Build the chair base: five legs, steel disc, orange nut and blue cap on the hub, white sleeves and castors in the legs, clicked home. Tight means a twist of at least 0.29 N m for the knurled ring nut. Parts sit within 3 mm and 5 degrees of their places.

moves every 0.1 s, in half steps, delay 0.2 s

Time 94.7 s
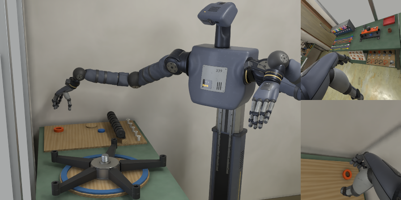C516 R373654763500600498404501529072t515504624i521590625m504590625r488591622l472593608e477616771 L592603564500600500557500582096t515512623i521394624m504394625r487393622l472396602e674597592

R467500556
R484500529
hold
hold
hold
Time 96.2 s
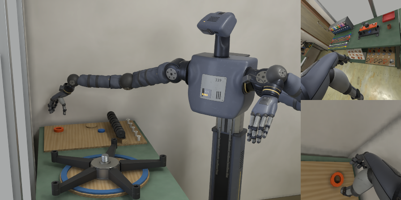C516 R364668779500600499405500532072t515504624i521590625m504590625r488591622l472593608e467617765 L592617564500600500557500582096t515512623i521394624m504394625r487393622l472396602e675608593

R500540500e500540500 L498540500e498540500
R500538500e500540500 L500538500e498538500
R500538500e500540500 L500538500e500540500
R500536500e500538502 L502534500e499540498
R500526500e501534504 L500526500e493540494
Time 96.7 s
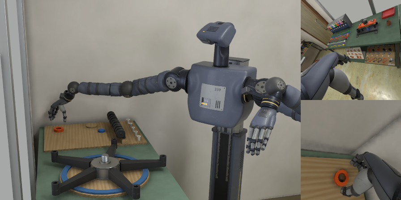C516 R364678779500600499405500532072t515504624i521590625m504590625r488591622l472593608e467628765 L592627564500600500557500582096t515512623i521394624m504394625r487393622l472396602e675619593

R500512500 L500512500e491522494
hold
hold
R502500500
hold
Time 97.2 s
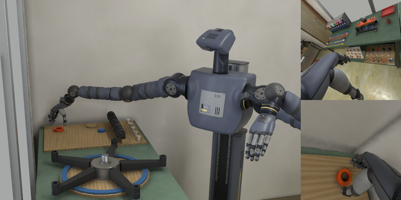C516 R363684779500600499405500532072t515504624i521590625m504590625r488591622l472593608e467634765 L592632564500600500557500582096t515512623i521394624m504394625r487393622l472396602e674626592

R500504500
R500522500
R498540500502500500500
R498544500
R500534500
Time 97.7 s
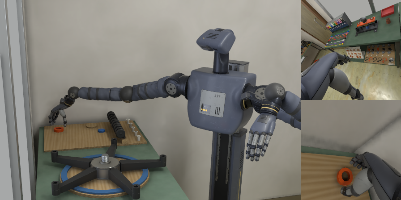C516 R364685779500600500405500532072t515504624i521590625m504590625r488591622l472593608e467635765 L592632564500600500557500582096t515512623i521394624m504394625r487393622l472396602e674626592

R500518500
hold
hold
hold
Rt500503500i500496500m500497500r500497500l500497501
Rt500505500i500495500m500495500r500495500l500495501
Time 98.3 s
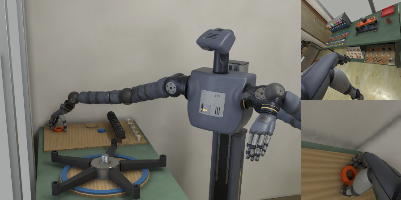C516 R363693779500600500405500532072t515504624i521590625m504590625r488591622l472593608e466637763 L592632564500600500557500582096t515512623i521394624m504394625r487393622l472396602e674626592

Ri500495500m500495500
Rt500504500i500495500m500495500r500495500l500494500
Rt500504500i500495500m500495500r500495500l500494500
Rt500504500i500495500m500495500r500495500l500495500
Rt500504500i500495500m500495500r500495500l500495500
Rt500504500i500495500m500495500r500495500l500494500
